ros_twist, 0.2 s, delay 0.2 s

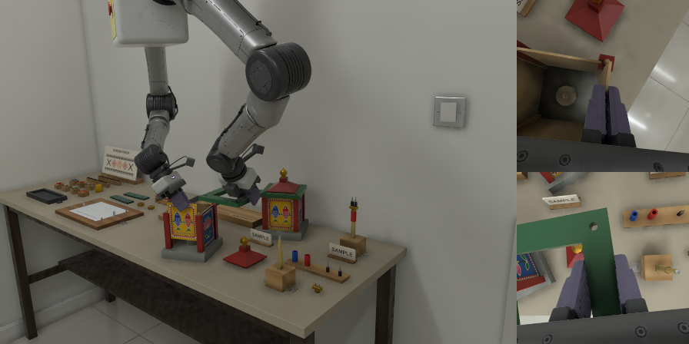R 222 -189 233, 48 34 -81, 59 -81 1, 27. L 64 -12 177, 47 -35 -81, -60 -80 0, 2. Base. Camera -146 -1347 610, 31 92 -24, 94 -33 -3

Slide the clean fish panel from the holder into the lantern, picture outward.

right_twist: {linear: {x: 0.000, y: 0.000, z: 0.000}, angular: {x: 0.00, y: 0.00, z: 0.00}}
right_gripper: {position: 0.001}
left_twist: {linear: {x: -0.001, y: 0.000, z: -0.048}, angular: {x: 0.00, y: -0.01, z: 0.04}}
left_gripper: {position: 0.024}
cmd_vel: {linear: {x: 0.000, y: 0.000}, angular: {z: 0.00}}
